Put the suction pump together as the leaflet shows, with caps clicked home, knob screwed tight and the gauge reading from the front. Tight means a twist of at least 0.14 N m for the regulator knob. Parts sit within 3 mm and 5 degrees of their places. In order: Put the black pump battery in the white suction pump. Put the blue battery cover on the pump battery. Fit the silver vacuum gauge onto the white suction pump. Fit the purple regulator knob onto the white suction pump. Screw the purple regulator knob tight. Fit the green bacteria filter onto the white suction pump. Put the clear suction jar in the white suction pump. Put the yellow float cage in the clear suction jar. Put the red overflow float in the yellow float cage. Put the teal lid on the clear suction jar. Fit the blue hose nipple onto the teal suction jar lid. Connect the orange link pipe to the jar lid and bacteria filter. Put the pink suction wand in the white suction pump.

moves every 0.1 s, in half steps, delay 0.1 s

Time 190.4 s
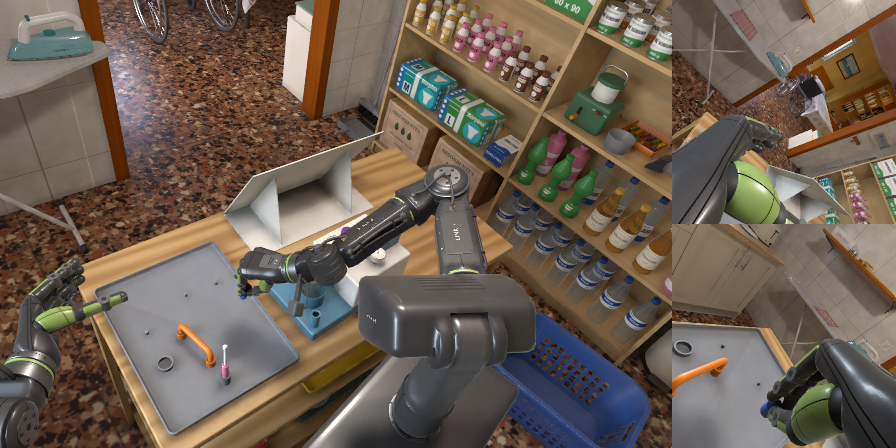C545 R487720414472595515407469522000t514535624i524551626m505542622r490543556l478542551e585663441 L437657363561500579577475441096t515512623i521394624m504394625r487393622l472396602e441699251

R571430542513470490500t503512497
R573442544512470487500t503514495m500498499
R573454546510470487500
R573468546508468485500
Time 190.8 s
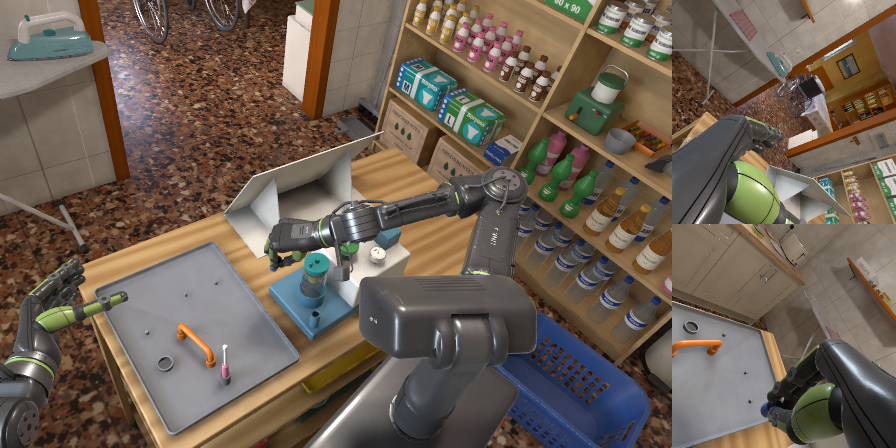C545 R503706423476595519403476498000t514535624i524550626m505542623r490543556l478542551e609656435 L437657363561500579577475441096t515512623i521394624m504394625r487393622l472396602e441699252

R565484541500470482500
R550496533489474478500
R535506527479480477500
R525512522473484478500
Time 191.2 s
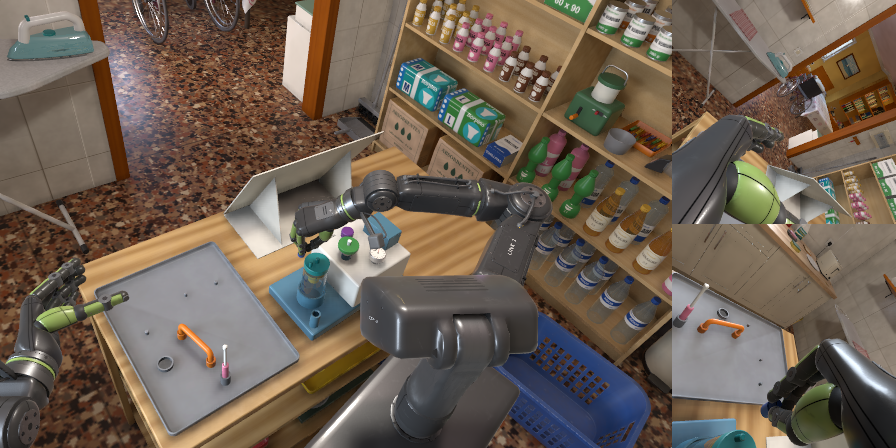C545 R516704431485598512403487479000t514535624i524550626m506542623r490543556l478542551e622661430 L437657363561500579577475441096t515512623i521394624m504394625r487393622l472396602e441699252

R520518515476486483500t503512497i497490496m500499500
R517524510485490490500t503509497i498491496
R511522506493494495500
R508512501t503510497
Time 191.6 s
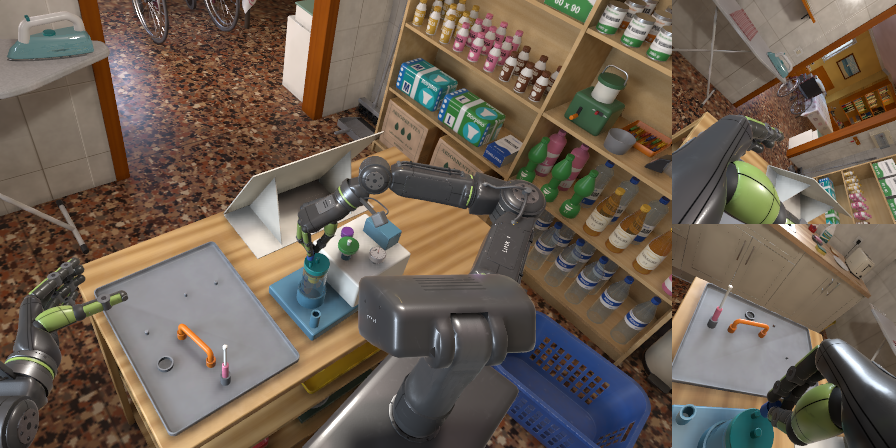C545 R520708434494600496404494472000t515534624i524550626m506542623r490543556l478542551e619660432 L437657364561500579577475441096t515512623i521394624m504394625r487393622l472396602e441699252

R502502498500500500500
R500498498t503507499i497493498m500501501
Rr500500501l500500501
hold
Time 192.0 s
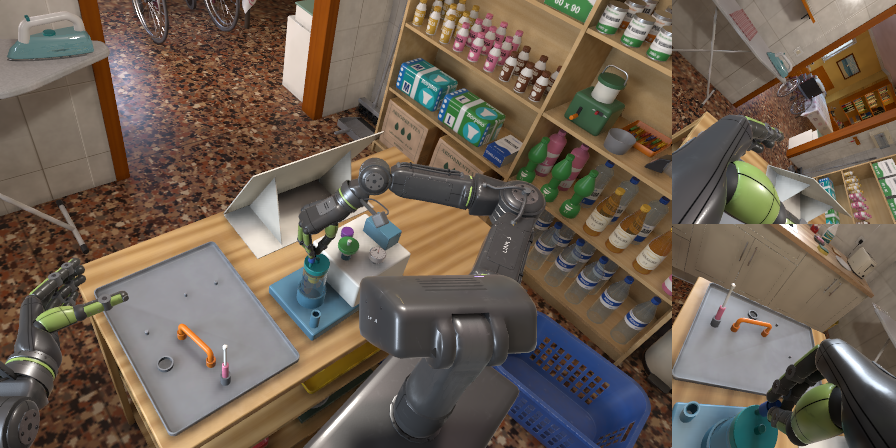C545 R520709434495600496404494472000t515534624i525551626m506543623r490543556l478542551e619661432 L437657363561500579577475441096t515512623i521394624m504394625r487393622l472396602e441699252

Rr500499502l501499501
hold
hold
R501498494502500500500
R501500492504500501500
